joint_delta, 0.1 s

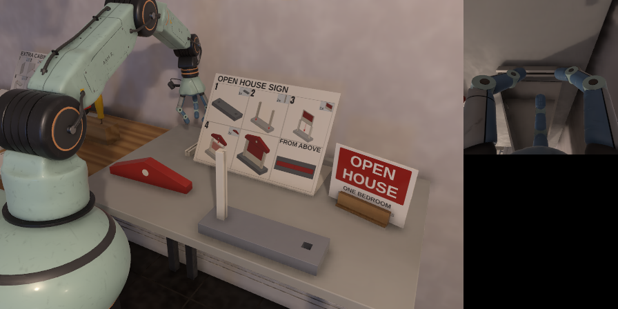R joints -13 53 59 -9 63 46, 623 120 98, -1 -11 -99, 88 -48 4, 50, tips 0 -34 147, 28 16 147, -29 16 147. Torso joints 285. Base. Camera -390 -615 595, 77 44 -46, 50 -87 0

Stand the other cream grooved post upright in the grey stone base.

R520549425498517479500t500500500i500500500m501500500 B500500500
